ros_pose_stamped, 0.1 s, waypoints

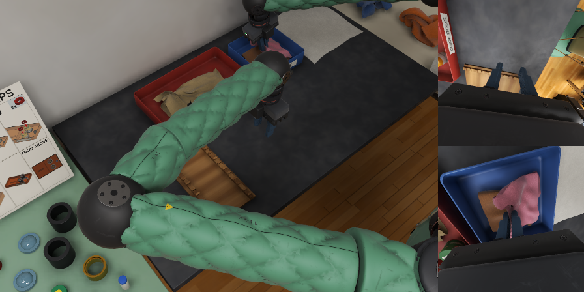R 923 -157 67, 0 -22 -97, 1 -97 22, 5. L 617 125 153, 0 0 -100, -100 0 0, 36. Base. Camera 106 683 1091, 46 -37 -81, -62 -78 0
right_pose: {position: {x: 0.9231, y: -0.1565, z: 0.0667}, orientation: {x: 0.994, y: 0.003, z: 0.001, w: 0.112}}
right_gripper: {position: 0.0048}
left_pose: {position: {x: 0.6174, y: 0.1252, z: 0.1528}, orientation: {x: -0.708, y: 0.706, z: -0.001, w: 0.000}}
left_gripper: {position: 0.0356}
base: {forward: 0.0000, left: 0.0000, turn_left: 0.000}

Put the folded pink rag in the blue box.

right_pose: {position: {x: 0.9233, y: -0.1477, z: 0.0554}, orientation: {x: 0.994, y: 0.003, z: 0.001, w: 0.109}}
right_gripper: {position: 0.0000}
left_pose: {position: {x: 0.6174, y: 0.1254, z: 0.1527}, orientation: {x: -0.709, y: 0.705, z: -0.005, w: 0.003}}
base: {forward: 0.0000, left: 0.0006, turn_left: 0.000}
